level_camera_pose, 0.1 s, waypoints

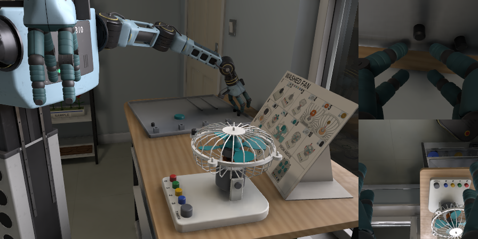R -180 112 459, 0 100 0, -23 0 97, 112, tips 19 -66 131, 19 66 131, -19 66 131, -19 -66 131. L 297 432 1366, 42 88 21, -45 0 89, 23, tips 18 20 131, 19 -19 131, -19 -19 131, -19 19 131. Base. Camera 483, 0 34 94, 100 -1 0
R455528365500600500477500597112t500500500i500500500m500500500r500500500 L574608592542588521455500589023t500500500i500500500m500500500r500500500 B500500500

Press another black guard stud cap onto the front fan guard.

R455528365499600501477499597112 L574608591542588521455500589022i500499500m500501500
